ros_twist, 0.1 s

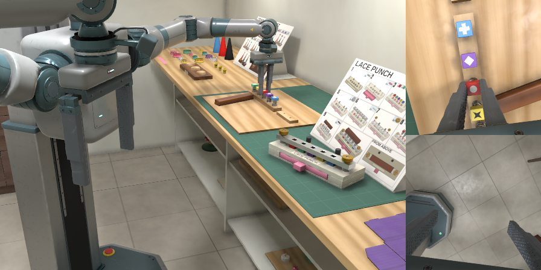R 400 -449 1072, 0 0 -100, 0 -100 0, 128. L 414 718 862, 0 0 -100, -79 -62 0, 23. Base. Camera 774 -987 1382, -32 86 -39, 94 35 0

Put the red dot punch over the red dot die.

right_twist: {linear: {x: 0.000, y: 0.000, z: 0.000}, angular: {x: 0.00, y: 0.00, z: 0.00}}
right_gripper: {position: 0.128}
left_twist: {linear: {x: 0.001, y: -0.004, z: 0.104}, angular: {x: 0.00, y: 0.00, z: 0.00}}
left_gripper: {position: 0.000}
cmd_vel: {linear: {x: 0.000, y: 0.000}, angular: {z: 0.00}}
